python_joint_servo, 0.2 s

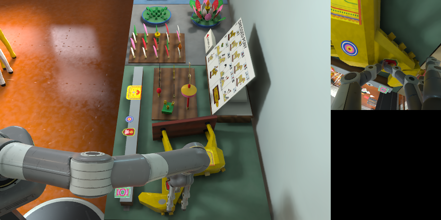R joints 54 69 45 83 -57 73 84, 579 -196 82, -17 28 -95, -31 -93 -22, 4, tips 0 -23 174, 30 110 169, 0 5 175, -30 107 171. Torso joints 793. Base. Camera 279 -698 1266, 31 55 -78, 87 -50 -1
arm.servo_j([0.950, 1.203, 0.793, 1.444, -0.998, 1.276, 1.460])
arm.gripper.move(0.004)
arm.move_thumb(0.000, -0.023, 0.174)
arm.move_index(0.030, 0.110, 0.169)
arm.move_middle(0.000, 0.005, 0.175)
arm.move_ring(-0.030, 0.107, 0.171)
torso.move(0.793)
base.move(0.000, 0.000, 0.000)

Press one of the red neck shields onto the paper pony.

arm.servo_j([0.946, 1.208, 0.791, 1.443, -0.999, 1.274, 1.462])
arm.gripper.move(0.017)
arm.move_thumb(0.000, -0.032, 0.176)
arm.move_index(0.030, 0.111, 0.168)
arm.move_middle(0.000, 0.010, 0.177)
arm.move_ring(-0.030, 0.108, 0.171)
